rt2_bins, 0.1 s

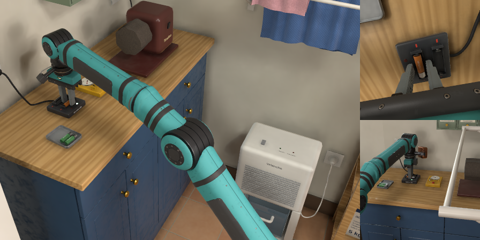R 892 511 39, 1 0 -100, 72 69 0, 25. Camera -355 552 906, 73 -28 -62, -33 -94 3

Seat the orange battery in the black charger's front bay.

0 128 128 128 128 128 128 187
